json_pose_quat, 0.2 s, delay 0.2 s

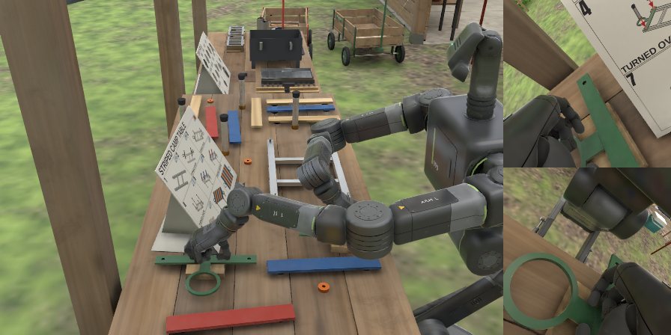R 323 -3 841, 0 0 -100, -99 14 0, 13, tips 18 27 107, 18 65 108, 6 45 62, -10 43 56, -22 42 51. L 709 104 845, -2 0 -100, -100 5 2, 24, tips 16 -20 107, 16 -74 107, 6 -44 74, -10 -40 66, -21 -39 60. Base. Camera 625 1115 1717, -3 -86 -51, -100 4 -1
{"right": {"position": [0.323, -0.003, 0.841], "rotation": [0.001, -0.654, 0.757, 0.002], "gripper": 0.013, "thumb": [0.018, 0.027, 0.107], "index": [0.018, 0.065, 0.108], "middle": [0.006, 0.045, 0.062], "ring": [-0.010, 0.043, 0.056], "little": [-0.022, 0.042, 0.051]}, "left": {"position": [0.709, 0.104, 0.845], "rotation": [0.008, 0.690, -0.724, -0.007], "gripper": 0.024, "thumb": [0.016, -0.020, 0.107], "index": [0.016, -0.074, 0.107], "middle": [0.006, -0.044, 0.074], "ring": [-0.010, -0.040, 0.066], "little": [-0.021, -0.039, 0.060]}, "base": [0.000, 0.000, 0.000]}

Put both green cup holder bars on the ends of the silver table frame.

{"right": {"position": [0.322, -0.003, 0.842], "gripper": 0.000, "thumb": [0.018, 0.035, 0.103], "index": [0.020, 0.055, 0.104], "middle": [0.007, 0.044, 0.063], "ring": [-0.010, 0.043, 0.055], "little": [-0.021, 0.041, 0.051]}, "left": {"position": [0.724, 0.099, 0.830], "rotation": [0.000, 0.689, -0.724, -0.004], "thumb": [0.016, -0.020, 0.106], "middle": [0.006, -0.044, 0.075], "ring": [-0.010, -0.041, 0.067]}}
